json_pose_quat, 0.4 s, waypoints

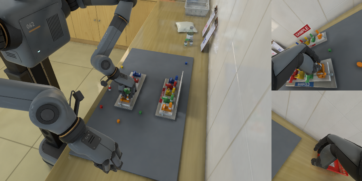R 611 -353 251, 1 1 -100, 100 3 1, 28, tips 17 24 123, 25 68 125, 6 69 124, -13 40 67. L 477 57 76, 0 0 -100, -87 -48 0, 5, tips 17 -36 123, 24 -57 124, 6 -58 125, -13 -40 59. Base. Camera 786 -545 755, -29 66 -69, 92 40 0
{"right": {"position": [0.611, -0.353, 0.251], "rotation": [0.000, 0.696, 0.718, 0.006], "gripper": 0.028, "thumb": [0.017, 0.024, 0.123], "index": [0.025, 0.068, 0.125], "middle": [0.006, 0.069, 0.124], "ring": [-0.013, 0.040, 0.067]}, "left": {"position": [0.477, 0.057, 0.076], "rotation": [0.000, 0.861, -0.508, 0.000], "gripper": 0.005, "thumb": [0.017, -0.036, 0.123], "index": [0.024, -0.057, 0.124], "middle": [0.006, -0.058, 0.125], "ring": [-0.013, -0.040, 0.059]}, "base": [0.000, 0.000, 0.000]}

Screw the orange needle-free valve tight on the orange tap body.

{"right": {"position": [0.611, -0.352, 0.251], "rotation": [-0.002, 0.692, 0.722, 0.006], "ring": [-0.013, 0.040, 0.066]}, "left": {"position": [0.475, 0.057, 0.077], "rotation": [0.001, 0.571, -0.821, 0.001], "gripper": 0.000, "thumb": [0.020, -0.063, 0.112], "index": [0.023, -0.044, 0.119], "middle": [0.006, -0.043, 0.118], "ring": [-0.013, -0.042, 0.057]}, "base": [0.000, 0.000, 0.001]}
